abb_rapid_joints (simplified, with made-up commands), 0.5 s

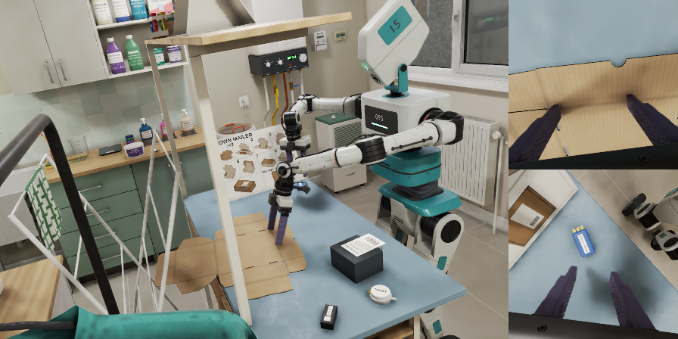R joints 93 63 -90 118 94 -91 17, 395 -268 98, -1 3 -100, -61 79 4, 54. L joints 91 4 -109 54 90 -62 45, 648 33 18, 30 -4 -95, 14 99 0, 109. Torso joints 394. Base. Camera 1037 1250 773, -26 -90 -36, -93 33 -15
T_ROB_R: MoveAbsJ [92.9,63.2,-90.0,117.5,94.2,-90.6,16.9], v10, fine, tool0;
T_ROB_R: g_MoveTo 53.6;
T_ROB_L: MoveAbsJ [91.1,4.4,-109.4,54.2,89.6,-62.0,44.9], v10, fine, tool0;
T_ROB_L: g_MoveTo 109.2;
Set_torso [393.8];
Set_base [0.0,0.0,0.0];

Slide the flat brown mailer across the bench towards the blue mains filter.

T_ROB_R: MoveAbsJ [92.7,56.2,-88.8,114.3,95.0,-89.4,45.4], v100, fine, tool0;
T_ROB_L: MoveAbsJ [94.0,3.8,-110.0,71.3,89.3,-66.8,64.4], v300, fine, tool0;
T_ROB_L: g_MoveTo 110.0;
Set_torso [391.0];
Set_base [-0.1,0.0,0.0];
